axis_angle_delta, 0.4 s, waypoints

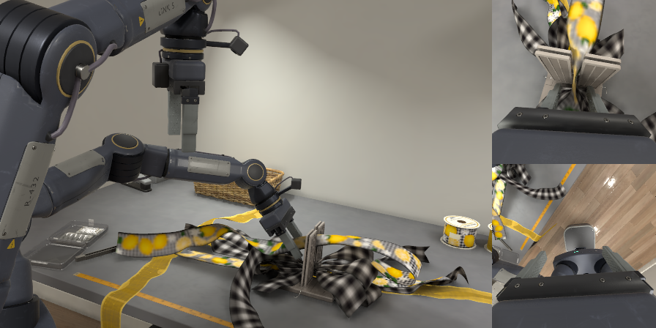R 372 61 444, 0 0 -100, 0 -100 0, 110. L 735 355 85, 53 -33 -79, -58 -81 -5, 50. Camera 212 -756 631, 30 91 -27, 95 -30 5

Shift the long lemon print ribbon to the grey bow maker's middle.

right position: 0.0 0.0 0.0; rotation: 0.74 -0.67 -0.05 0.1
left position: -0.5 0.4 1.3; rotation: 0.02 -0.95 -0.30 0.1
